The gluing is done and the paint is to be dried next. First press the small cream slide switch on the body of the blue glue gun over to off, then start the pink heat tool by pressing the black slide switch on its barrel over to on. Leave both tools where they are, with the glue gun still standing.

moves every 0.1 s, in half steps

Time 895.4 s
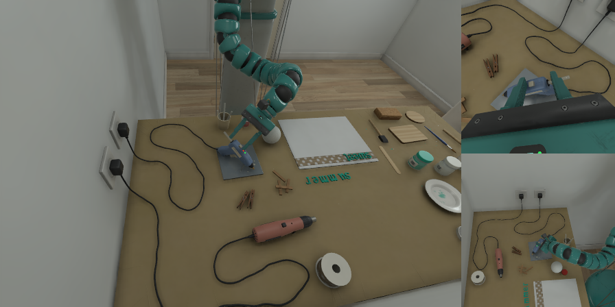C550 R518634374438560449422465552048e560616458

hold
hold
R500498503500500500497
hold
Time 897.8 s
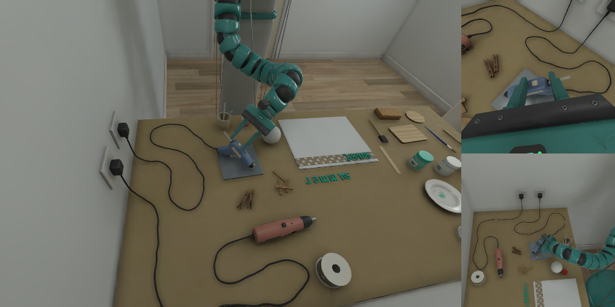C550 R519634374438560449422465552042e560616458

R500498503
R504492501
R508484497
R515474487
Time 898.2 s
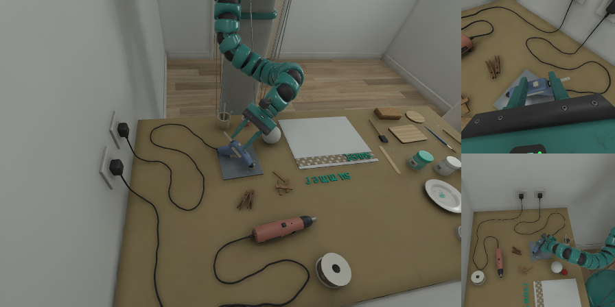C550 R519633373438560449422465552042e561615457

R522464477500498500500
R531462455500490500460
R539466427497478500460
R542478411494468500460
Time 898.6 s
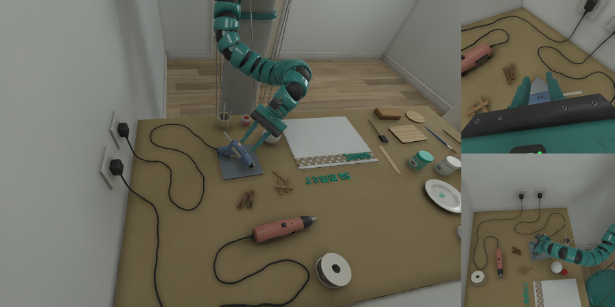C550 R526626361443559443418464545021e559610450

R544492409494464500468
R539502414494462500500
R538510418494460500500
R537516422494458500500
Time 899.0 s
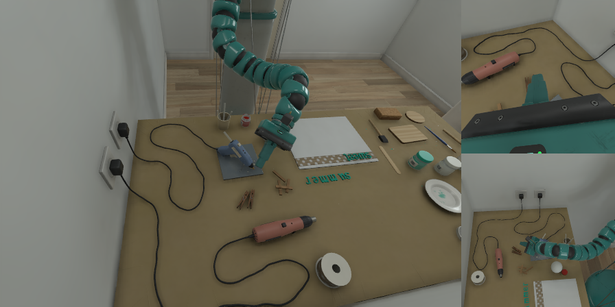C550 R534627342459557428409464523000e551608441

R540520422494458500500
R538526421493460499500
R540534419493460499500
R538538424496462499500
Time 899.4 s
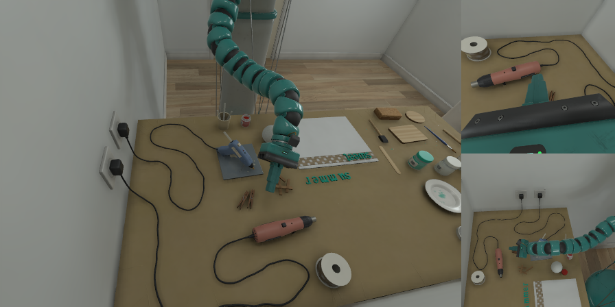C550 R542633325480554418407464499000e539608432

R533540435496470499500
R524534454497480497500
R517524473
R511514488e489490479
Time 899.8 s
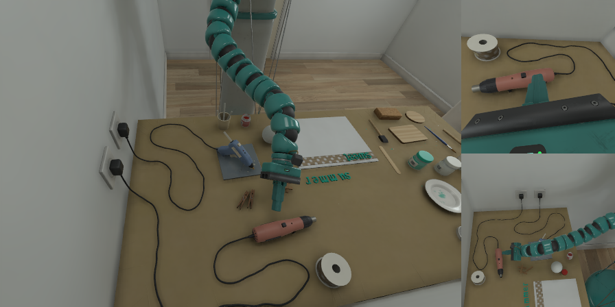C550 R547640316489554416407464490000e533605422

R503504494e490490488
hold
hold
R503498503500498500500
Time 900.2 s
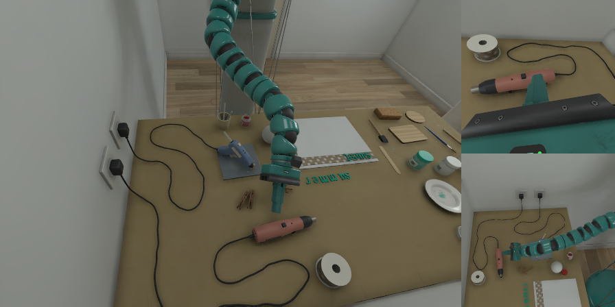C550 R547641316489553416407465489000e531604421

hold
hold
R507500496
R512502490e506482481
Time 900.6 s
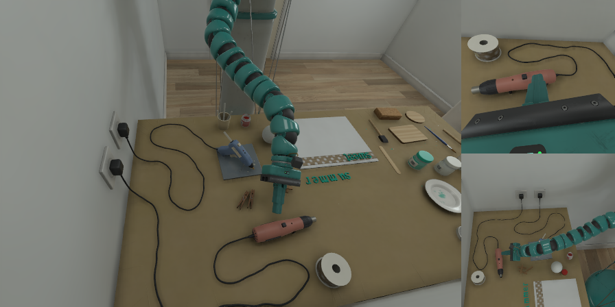C550 R547641315490553416407464488000e531603420

R518504484499498501500e509472473
R519506480e517474473
R519506482e523480475
R518504487e525488479
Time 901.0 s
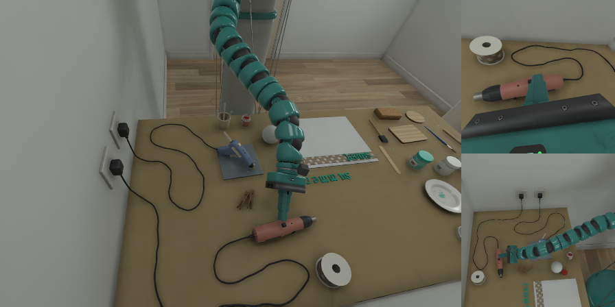C550 R551643310490553416408464488000e535599415

R512504490e522488485
R510506493e521490487
R507506496e517496491
R506506500e511502497
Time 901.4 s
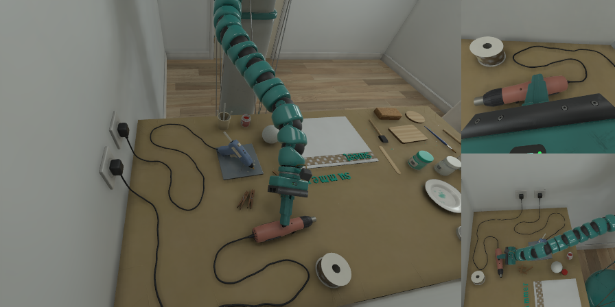C550 R553645308490553416408464488000e539597413

R503508503e507504498
R502508504e506504500
R502508504e507504498
R502508504e507506498
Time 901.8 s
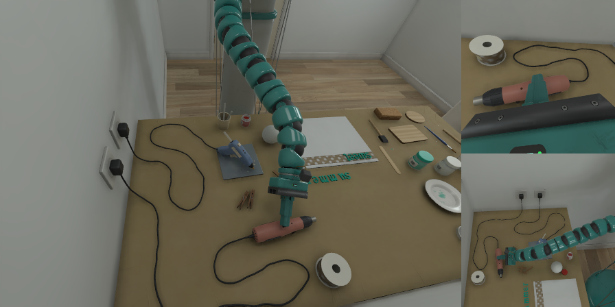C550 R553646308490553415408464488000e540598413

R504508504e508504500
R506506505e507500498
R507506507
R509506505
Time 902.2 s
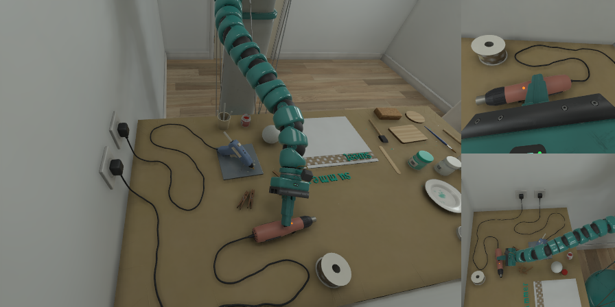C550 R554646308490552415408464488000e541598413

R506506505
R506506505
hold
hold
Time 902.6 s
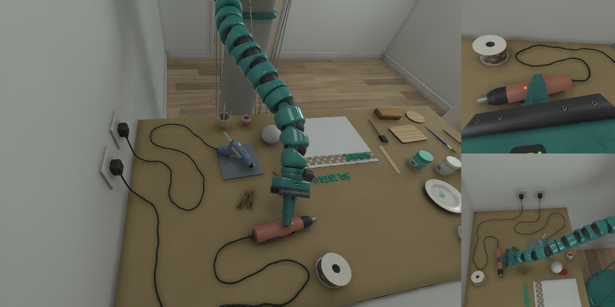C550 R555646308490552415408464488000e542598413

R503498506
R503486506
R503466506
R502446507500500500540
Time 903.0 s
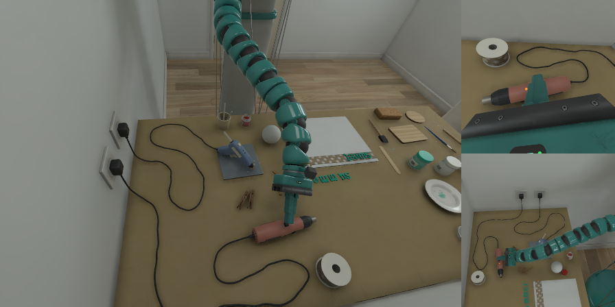C550 R556642309490553416408464488000e541596413

R500428514500500500540e480458506
R501414523500500500540
R503408535500500500540
R506410544500500500540
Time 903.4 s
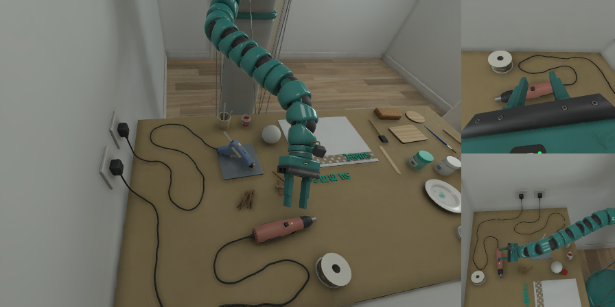C550 R556625315490553416408464488054e535586417

R507424548500500500536e483464530
R506442546e487482532
R505462535e491486522
R502478524
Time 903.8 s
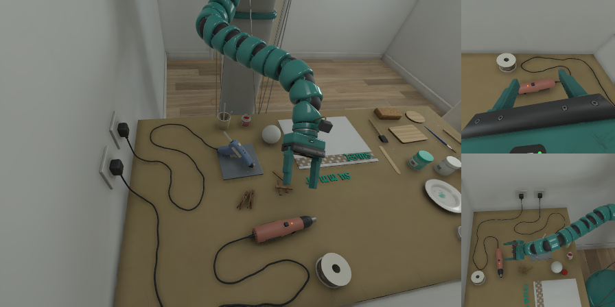C550 R557615323491553416408464488080e532581423

R502484513
hold
hold
R501496501
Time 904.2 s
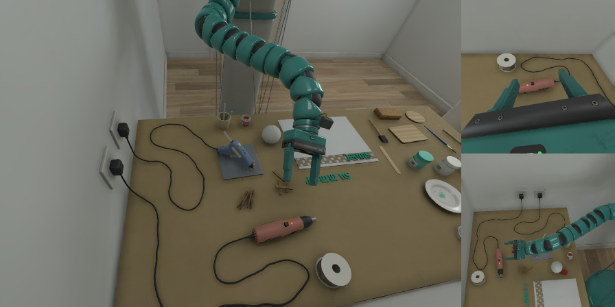C550 R557614324490553416408464488080e532580424

hold
hold
R501498501
hold
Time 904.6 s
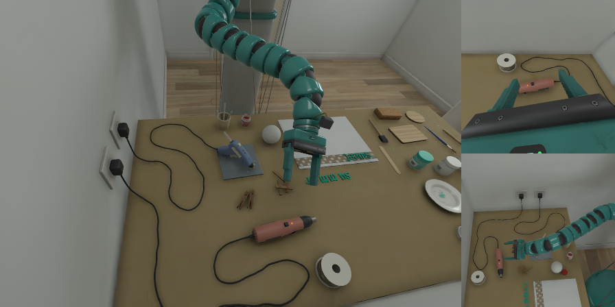C550 R557613324490553416408464488080e532579424

hold
hold
hold
hold
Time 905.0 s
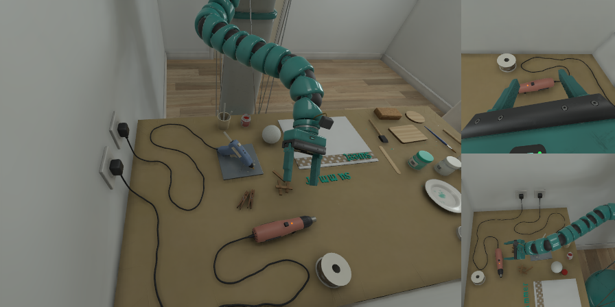C550 R557613324490553416408464488080e532579424

done
